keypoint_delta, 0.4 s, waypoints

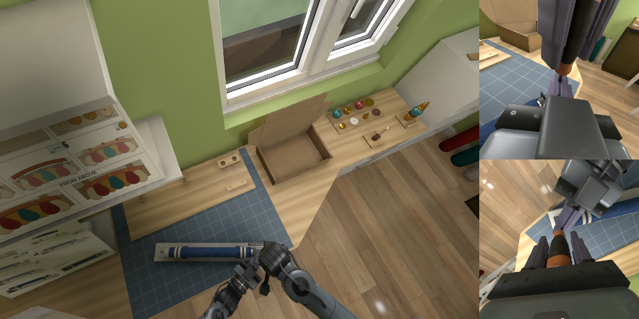R 92 826 -45, 0 100 0, -100 0 6, 44. L 90 889 -45, 65 21 73, 74 1 -67, 6. Base. Head 0 69. Camera 988, 0 93 36, 100 0 0

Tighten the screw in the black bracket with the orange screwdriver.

R500500501479500549519500448 L500500500503500497497500503 B500500500 E499500
